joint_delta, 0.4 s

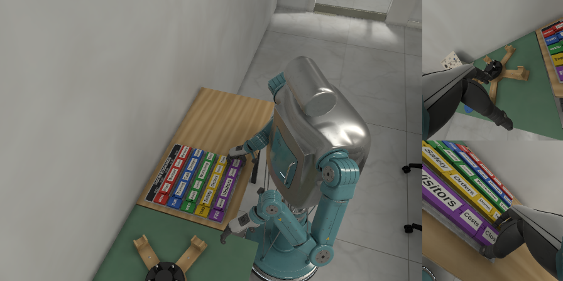R joints -26 24 -30 135 -32 -85 73, 241 -226 26, -1 1 -100, 82 -58 -1, 33, tips 14 14 124, 14 79 125, 6 45 63. L joints 20 27 -10 140 22 -110 29, 402 237 227, 0 0 -100, -100 0 0, 96, tips 15 12 123, 21 -106 124, 4 -106 125. Torso joints 374. Base. Camera 655 804 1450, -18 -64 -75, -96 29 -2

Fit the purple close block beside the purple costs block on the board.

R503498504540505465474503t500499500i500503500m500500501 B500500500
